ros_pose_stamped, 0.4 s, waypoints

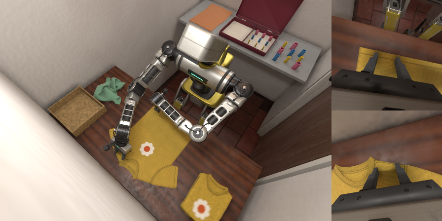R 617 -121 837, 34 0 -94, -1 -100 0, 46. L 231 -118 837, -31 0 -95, 0 100 0, 46. Base. Camera 695 233 1811, -41 -30 -86, -63 78 3
right_pose: {position: {x: 0.6174, y: -0.1206, z: 0.8368}, orientation: {x: 0.985, y: -0.003, z: 0.175, w: 0.002}}
right_gripper: {position: 0.0460}
left_pose: {position: {x: 0.2308, y: -0.1183, z: 0.8365}, orientation: {x: -0.002, y: -0.988, z: 0.002, w: 0.155}}
left_gripper: {position: 0.0460}
base: {forward: 0.0000, left: 0.0000, turn_left: 0.000}

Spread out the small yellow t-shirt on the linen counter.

right_pose: {position: {x: 0.6174, y: -0.1206, z: 0.8337}, orientation: {x: 0.985, y: -0.003, z: 0.175, w: 0.002}}
right_gripper: {position: 0.0360}
left_pose: {position: {x: 0.2308, y: -0.1182, z: 0.8335}, orientation: {x: -0.001, y: -0.988, z: 0.002, w: 0.154}}
left_gripper: {position: 0.0360}
base: {forward: 0.0001, left: -0.0001, turn_left: 0.000}
